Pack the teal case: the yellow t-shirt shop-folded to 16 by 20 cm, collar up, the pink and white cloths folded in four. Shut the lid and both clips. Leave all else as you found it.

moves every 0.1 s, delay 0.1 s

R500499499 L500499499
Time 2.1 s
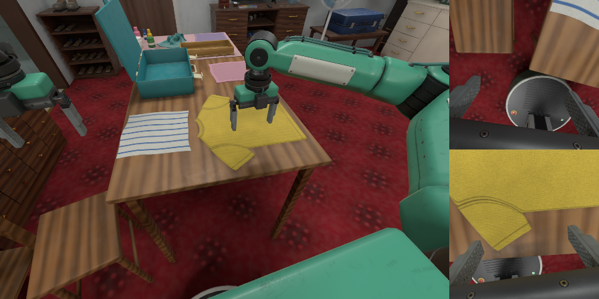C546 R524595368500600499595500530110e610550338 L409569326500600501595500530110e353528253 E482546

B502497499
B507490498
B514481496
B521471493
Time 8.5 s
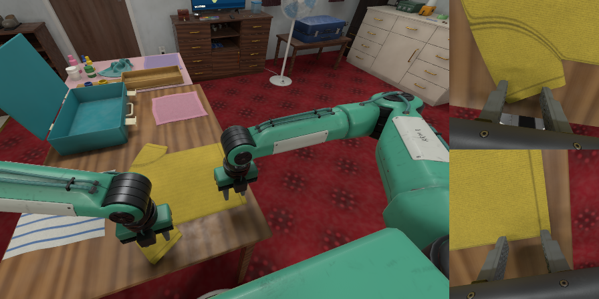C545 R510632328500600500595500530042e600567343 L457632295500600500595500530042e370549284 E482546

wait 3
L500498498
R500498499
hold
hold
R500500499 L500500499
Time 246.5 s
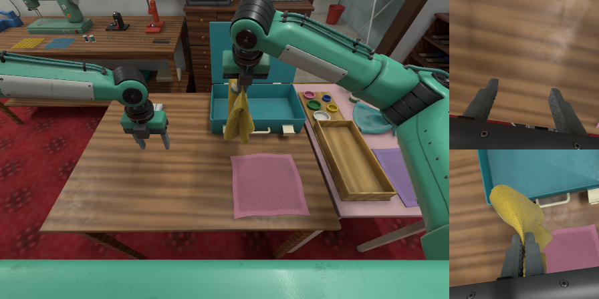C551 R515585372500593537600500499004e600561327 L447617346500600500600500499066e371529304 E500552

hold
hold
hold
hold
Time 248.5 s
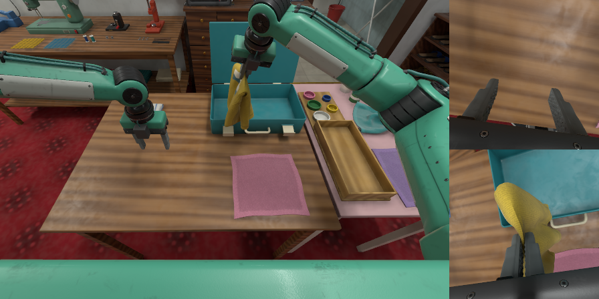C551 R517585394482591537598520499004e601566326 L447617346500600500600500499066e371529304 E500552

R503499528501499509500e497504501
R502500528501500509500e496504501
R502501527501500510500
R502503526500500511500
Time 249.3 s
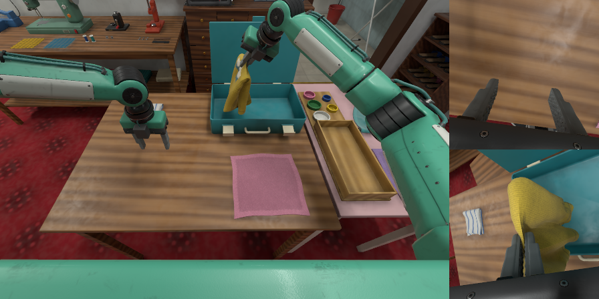C552 R519590417455581537588548501004e597573326 L447617346500600500600500499066e371529303 E500552

R500513517500500509500
R500512514500500508500
R500511511500500507500
R500508508501500506500
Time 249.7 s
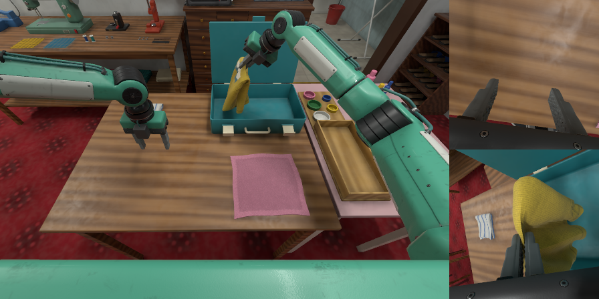C552 R518596424446576537581558500004e594578326 L447617346500600500600500499066e371529303 E500552

R500504504
hold
hold
hold
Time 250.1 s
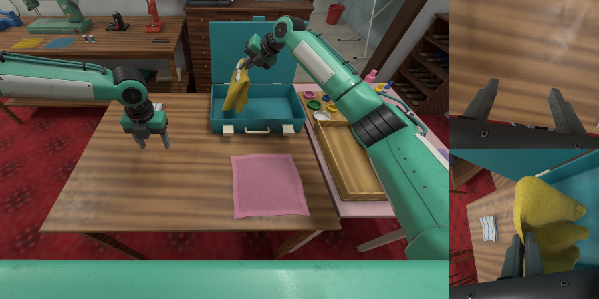C552 R518597425444574537580560501004e594579326 L447617346500600500600500499066e371529303 E500552

hold
hold
hold
R501497498
hold
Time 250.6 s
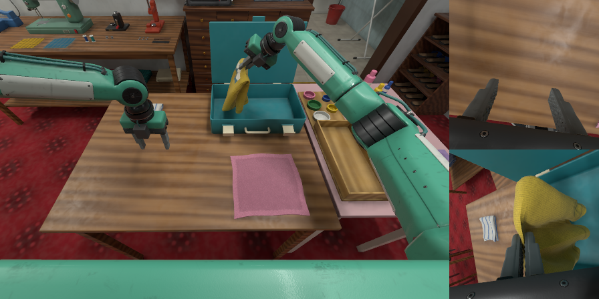C552 R518597425444574537580560501004e594579326 L447617346500600500600500499066e371529303 E500552

hold
R500499499
hold
hold
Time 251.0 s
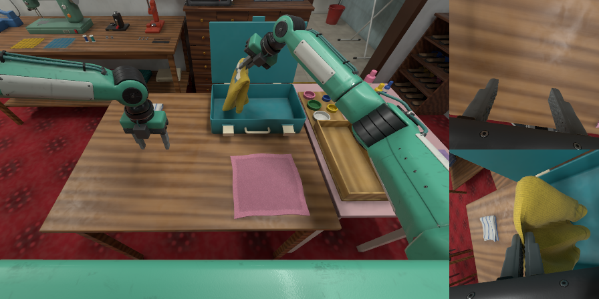C552 R518597425444574537580560501004e594579326 L447617346500600500600500499066e371529303 E500552

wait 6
R497501498500500501500
R493502498
R490503499500500501500
R489504499500500501500
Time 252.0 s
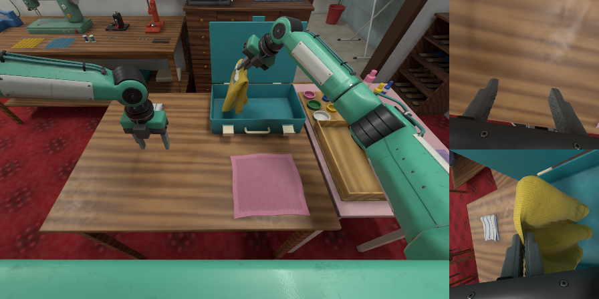C552 R516598425443574537579561501004e592580327 L447617346500600500600500499066e371529304 E500552

R489506499
R488506498500500502500
R488508498e491502502
R489510499
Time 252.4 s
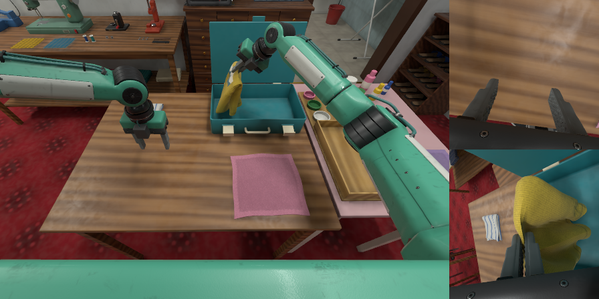C552 R510601425442573537578562501004e589582327 L447617346500600500600500499066e371529304 E500552

R489511499500500501500
R489513498
R490516498500500501500
R492518498
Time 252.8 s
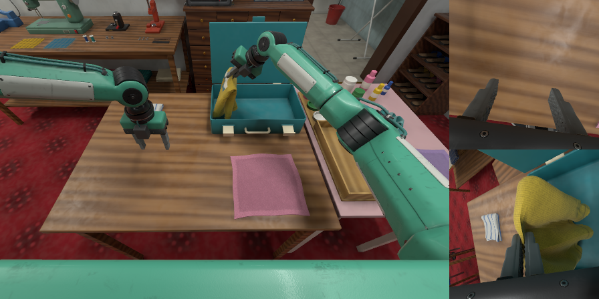C552 R505608425441572537578563501004e586584327 L447618346500600500600500499066e371529304 E500552

R496518499
R502516499
R511514499
R519513498
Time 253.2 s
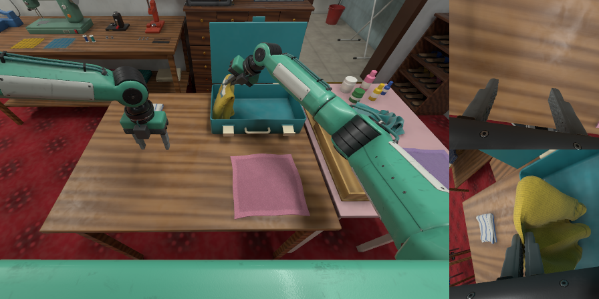C552 R506615425441572537578563500004e586588326 L447618346500600500600500499066e372529304 E500552

R523512498
R524511499
R523511499
R523511499
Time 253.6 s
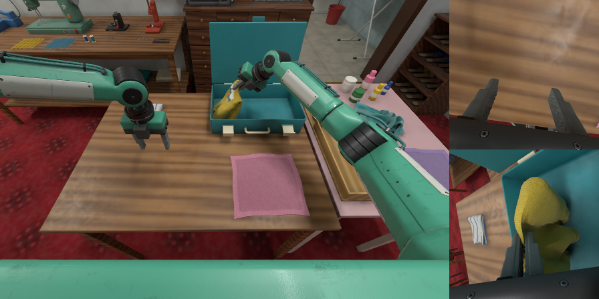C552 R516621425441572537578563501004e591592323 L447618346500600500600500499066e371529304 E500552

R522511499e509503496
R521512499e508502497
R519512499
R517513499
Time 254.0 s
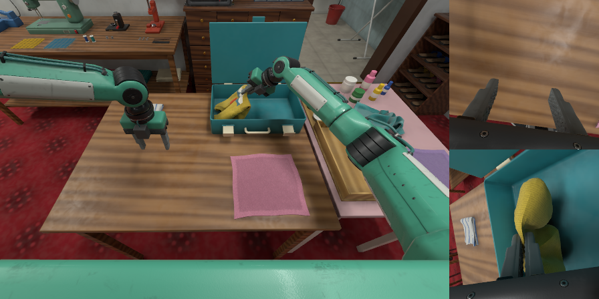C551 R524627425441572537578563501004e596594321 L447618346500600500600500499066e371529304 E500552

R515514499
R514515499
R513516499
R511515499
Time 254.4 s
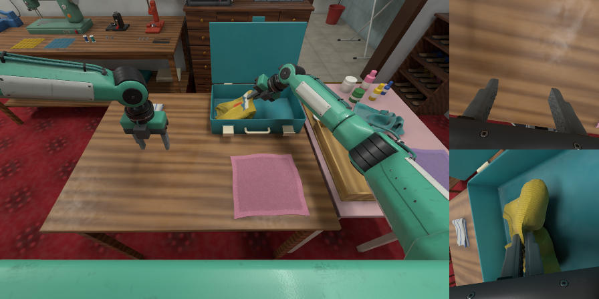C552 R531634425441572536578563500004e597597319 L447618346500600500600500499066e371529304 E500552

R509515499
R507514499
R506513498
R506512498
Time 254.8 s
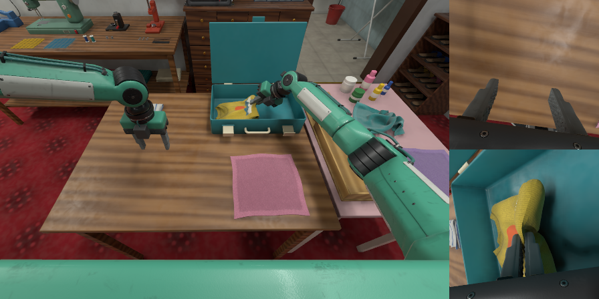C552 R534641425441572537578563501004e597599317 L447618346500600500600500499066e371529304 E500552

R505511499
R504510499
R503509499
R502507499
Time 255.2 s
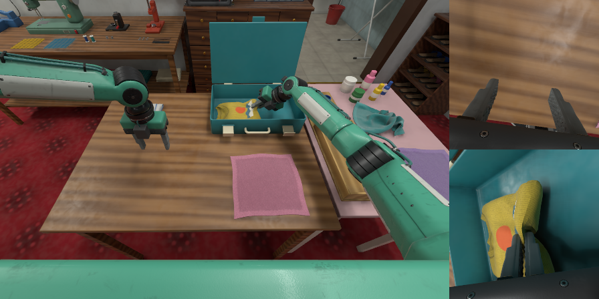C552 R536645425441572537578563500004e597601316 L447618346500600500600500499066e371529304 E500552

R501504499
hold
hold
hold
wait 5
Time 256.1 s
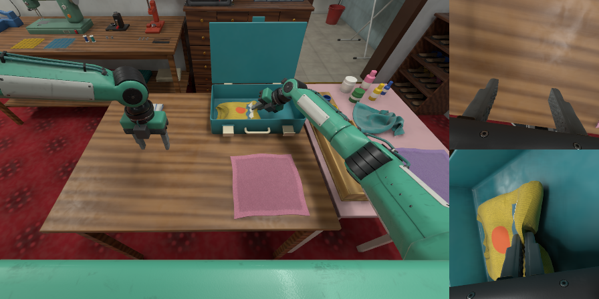C551 R536647425441572537578563501004e596602316 L447618346500600500600500499066e371529304 E500552

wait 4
R502500498
R505502499500500499500
R507505499500500498500
R508505499500500498500
R507505499500500498500
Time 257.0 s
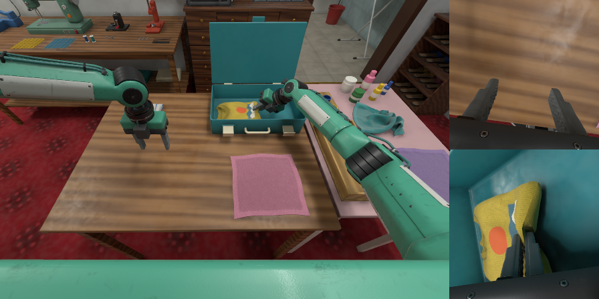C551 R538648425443573536579561500004e597602316 L447618346500600500600500499066e371529304 E500552

R506503499500500498510
R504501499500500499509
R504498499500501500509
R505497498
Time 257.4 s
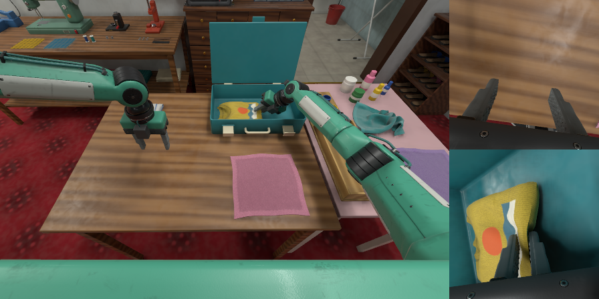C552 R540650425444575536580560500014e597602316 L447618346500600500600500499066e371529304 E500552

R507496498500500500504
R510494499
R514491499
R516489499
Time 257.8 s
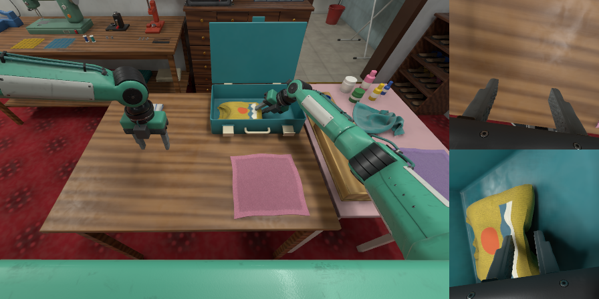C552 R544648425444575537580560500026e600601315 L447618346500600500600500499066e371529304 E500552

R517486499500500499500e509491501
R515482499500500495500e510486503
R513478499500500491506
R505478497499499490500
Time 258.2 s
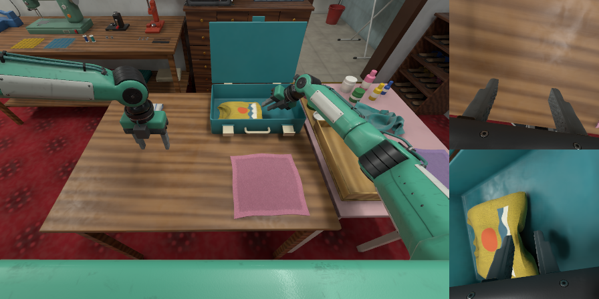C552 R551640425449578536584554500033e605595316 L447617346500600500600500499066e371529304 E500552

R499479496497499491510
R495478493496498491500
R493474491495497489513
R491473488494497487500
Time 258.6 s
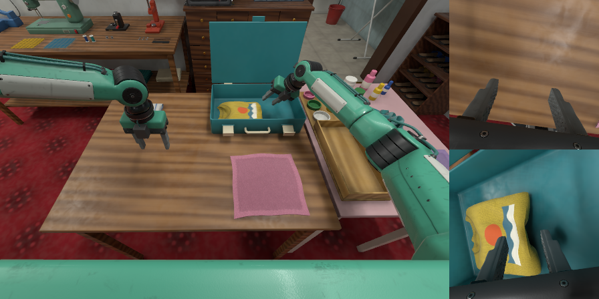C552 R550631423461587531591541500056e605588319 L447617346500600500600500499066e371529304 E500552

R489472486493497486513
R487474483492497486500
R484476480492498487513
R481478477492499488500
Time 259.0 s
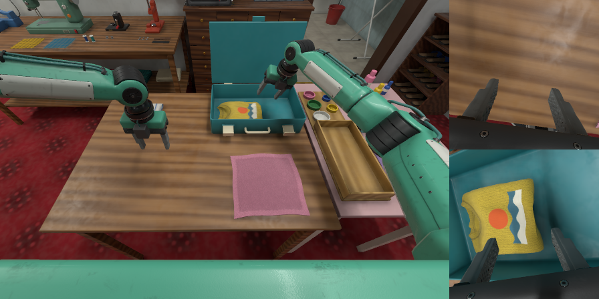C552 R545621418476595521597524500079e600578324 L447617346500600500600500499066e371529304 E500552

R481480476492499488511
R481484476493498489500e483483509
R482487477494499491506
R484490479495499493500
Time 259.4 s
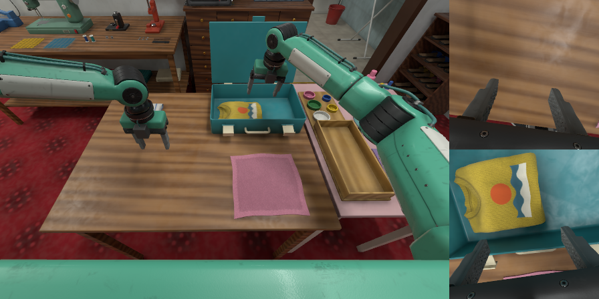C552 R537614408493599510600507500099e594572328 L447617346500600500600500499066e371529304 E500552

R487493483495499494500
R493496490
R498499496499500499500
hold
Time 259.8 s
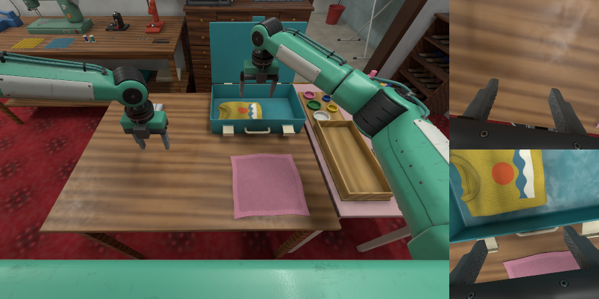C552 R532612402500600505600500500099e591571329 L447617346500600500600500499066e372529304 E500552

R501499499
R500499499500500500490
R494503501501500502500
R486507503501500503476
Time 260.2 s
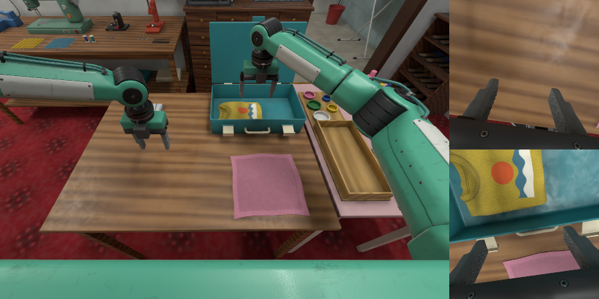C551 R532612403500600505600500500089e590571329 L447617346500600500600500499066e371529304 E500552

R480512505501500505500
R477515506501500506480
R475519507502500507500
R474521507502500507479
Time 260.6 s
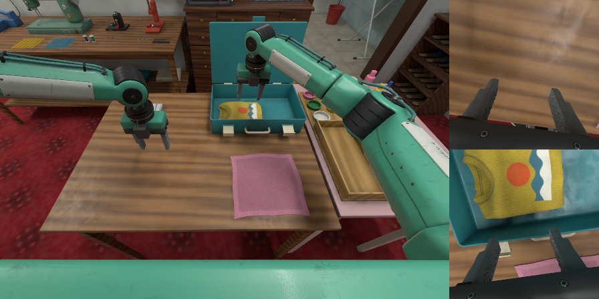C552 R523618405492599506600508500054e584575330 L447617346500600500600500499066e371529304 E500552

R474524507502500507500
R476526507503501508482
R480528506502501507500
R484528506501500505493
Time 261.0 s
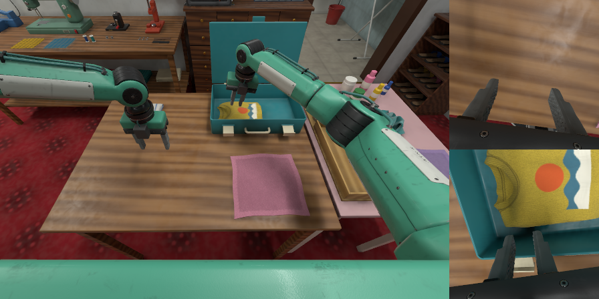C552 R512629409481598509598519500016e577582329 L447617346500600500600500499066e372529304 E500552

R487526505e481508499
R491525503501500501493e484506500
R494521502
R496517500
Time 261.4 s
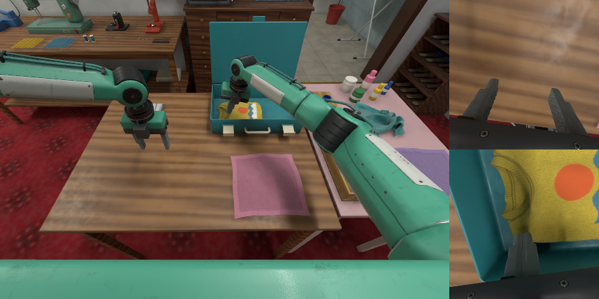C552 R507641411478597510598522500000e571585329 L447617346500600500600500499066e372529303 E500552

R499508500
R501502499
hold
hold
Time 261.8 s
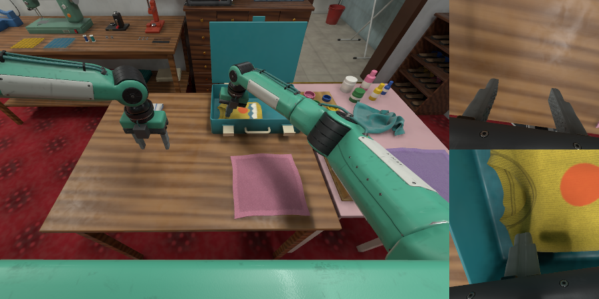C552 R506645412478597510598522501000e570586329 L447617346500600500600500499066e371529303 E500552

R501503499
R501508498
R500512498
R500513498
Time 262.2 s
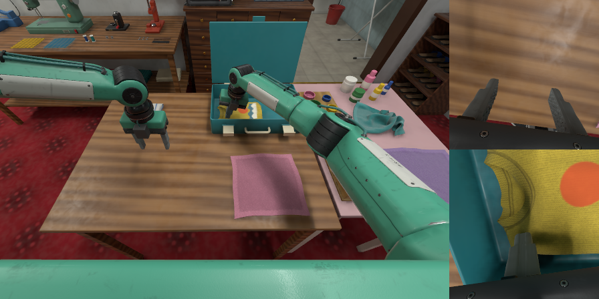C552 R506648412478597510598522500000e569588328 L447617346500600500600500499066e371529303 E500552

R500512499
R501510499
hold
hold
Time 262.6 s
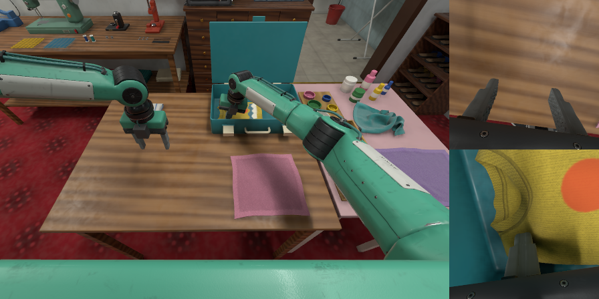C552 R506652412478597510598522501000e567590328 L447617346500600500600500499066e371529303 E500552

R501499498
hold
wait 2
R501500499
R501501499
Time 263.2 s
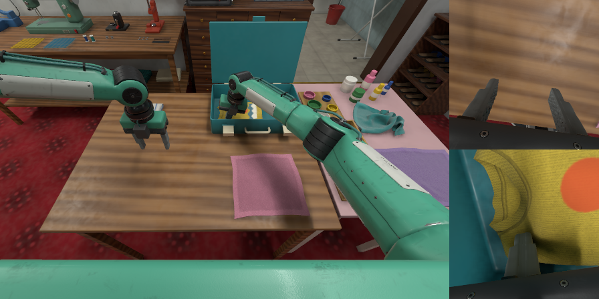C552 R506653412478597510598522501000e567590328 L447617346500600500600500499066e371529304 E500552

R501501499
R501501499
R501501498
R501501498
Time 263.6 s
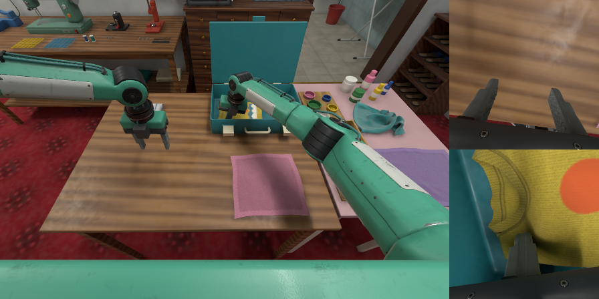C552 R506654412478597510598522501000e567590328 L447617346500600500600500499066e371529304 E500552

R501501499
R501501499
R501501498
hold
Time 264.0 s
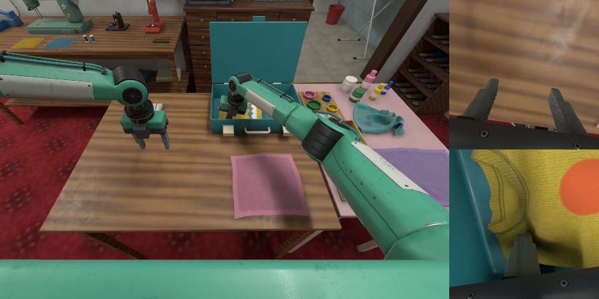C551 R506654412478597510598522501000e567591328 L447617346500600500600500499066e371529304 E500552

R501501499
hold
hold
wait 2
R501492498 L504500499500503500500
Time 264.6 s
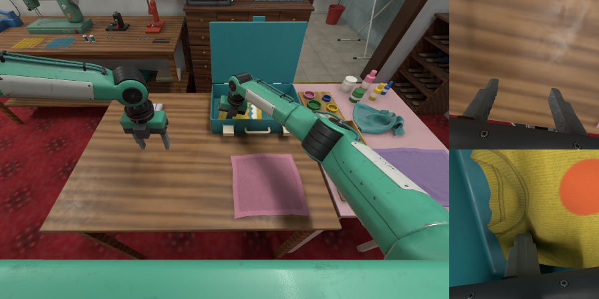C551 R506654412478597510598522501000e567590328 L447617346500600500600500499066e371529304 E500552

R501483498500500500510 L508500499500506500503
R502476499500500500507 L510501499501508500500
R502472499500500500508 L511501498501509499500
R502469499 L513502498500510499500
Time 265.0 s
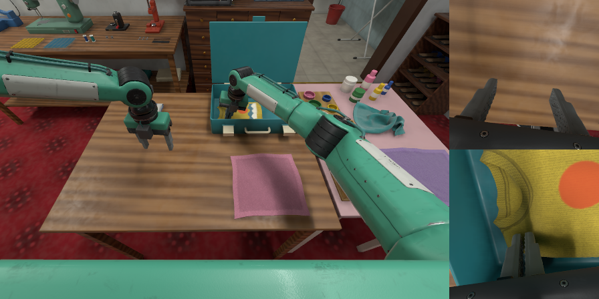C552 R506645412478597510598522500007e569587328 L451618345500600500599500488069e373529305 E500552

R502468499500500500503 L515502498500512499500
R504470499 L517503499501513499500
R505470499500500500507 L518504499501514499504
R508470496502497498500e511486503 L519505498501515500500e514501514
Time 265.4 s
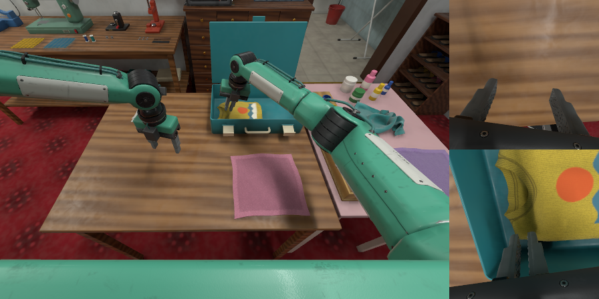C552 R507631412479597510598521501017e572583330 L459620345502600501594499466073e378531310 E500552

R513471491506494497508e522488501 L521505498501515500500e517501513
R522471483508493496500 L523505498501516499500e518503514
R529474474509492495508 L524506498501517499504
R532479469510491495500 L525507498501518499500
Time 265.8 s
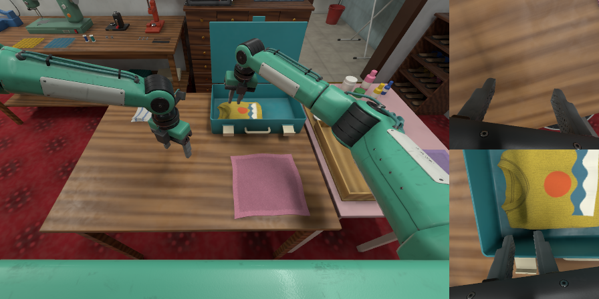C552 R515621405483597519598515512033e588579328 L467623345503600502585499447077e385532315 E500552

R531486467510491495505 L526507498501518499500
R529493467510490494500 L526508499501518498500
R527498468510490494504 L526509499501518498504
R526500468511490494500 L527509499501518499500e523507514
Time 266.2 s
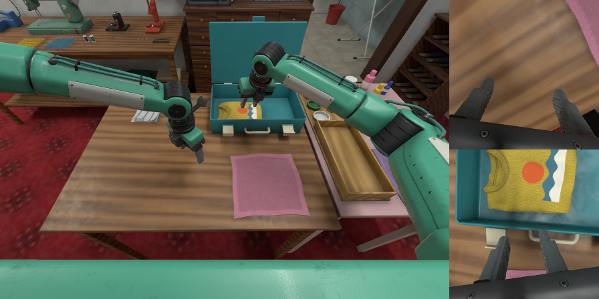C551 R527617391487594532596503528042e608580320 L478626345505600502567498426081e392535321 E500552

R526501468511490494504 L528510498501518499500e526506514
R525502468510490494500 L528510498501517499500
R524503468510490494504 L527511498501517499503
R522505468510491494500e532497475 L526511499501517499500
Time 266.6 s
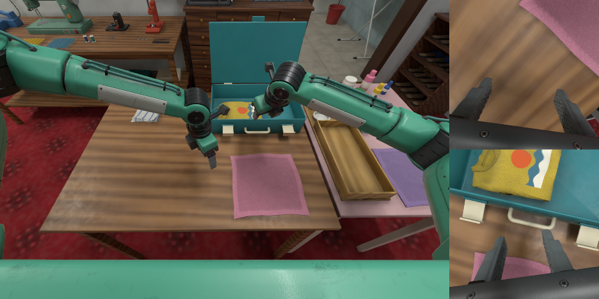C551 R538618378490589545590489541050e624581309 L490631344507600501545498411084e403538327 E500552

R520506469509492494503e529498475 L526511499501516499500
R519507470509492495500 L525511499501515499500
R518509471508492495503 L524510499501514498500
R517511472508493495500 L522510498501513498500
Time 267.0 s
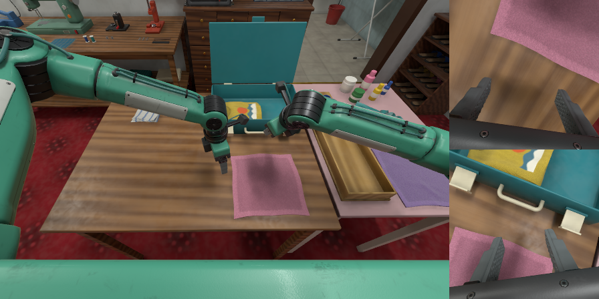C551 R547622365491583555583476550056e636581297 L501637344508600501523499403084e412544331 E500552

R514511474507493496503 L520509498501512499503
R513511476506494496500 L518509499501510500500e519508505
R511511478506495496500 L516507500501509499500e518506504
R509511481505495497500 L514506499501508499500
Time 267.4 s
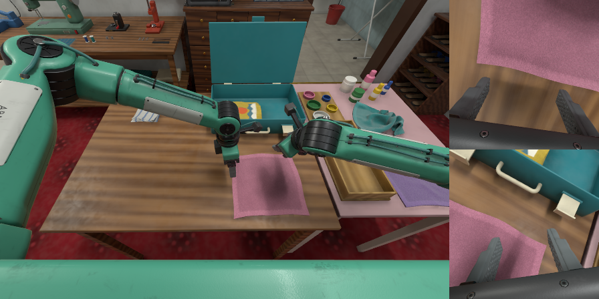C551 R553628353490577563576465555059e644582287 L510641344510600500506500400087e420547333 E500552

R507509484504496498500 L511505499500507499500
R503505490 L506503499
L501500499500501500500
hold
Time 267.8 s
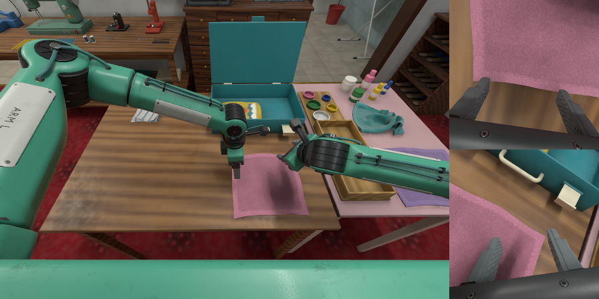C551 R555630350489575565574463556059e647582282 L512642344510600500501499400087e423549333 E500552

hold
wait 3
R498500499 L498499499
hold
hold
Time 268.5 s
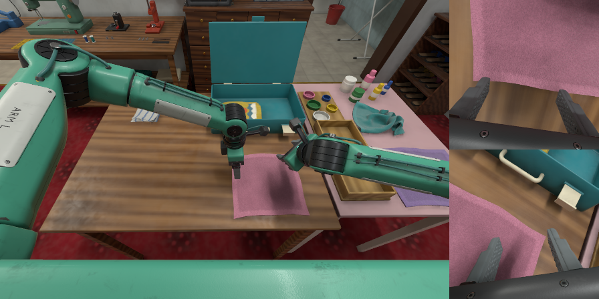C551 R554630350489575565574463556059e647582282 L512642344510600500501500400087e423548333 E500552

hold
B496500500
B483500500
L499499498 B468500500
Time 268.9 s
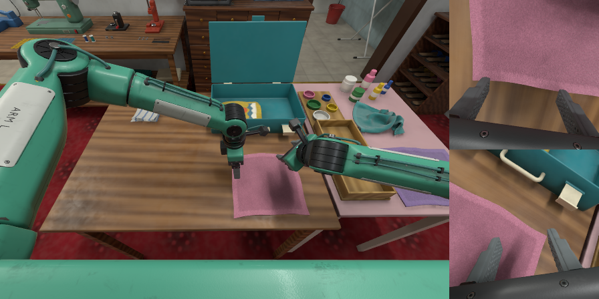C552 R554631349489576564574463556059e647582280 L512642343510600499501499400087e423548331 E500552

B458500500
R499496495501500499500 B458500500
B467500500
R499502505 B483500500
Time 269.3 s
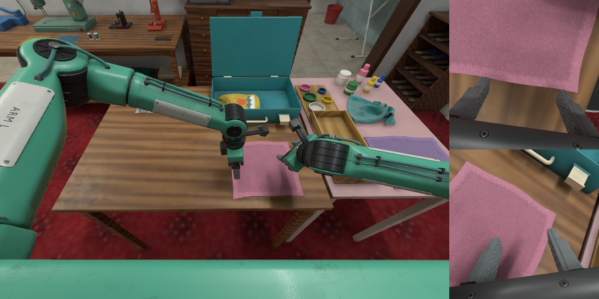C551 R554629351489575565574462556059e647583285 L512641345510600500501500400087e423549336 E500552

hold
hold
hold
hold
